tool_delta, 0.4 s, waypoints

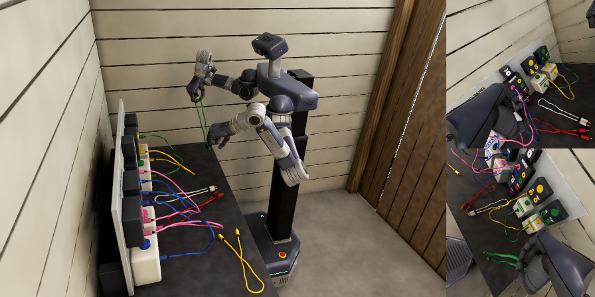R -115 646 1603, 23 95 20, -73 31 -62, 0, tips 18 37 107, 19 54 108, 7 45 64, -10 42 58, -22 41 52. L -15 627 1098, -17 96 21, 96 22 -20, 12, tips 15 -28 124, 16 -66 125, 6 -44 75, -10 -40 66, -21 -39 59. Base. Camera 1014, 1 51 86, 100 -2 0

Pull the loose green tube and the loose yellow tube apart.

R500500500500500500501t500505498i501496498m500500500r500500500l501499501 L500500500500500500499t500500500i500500500m500500500r500500499l501500499 B500500500
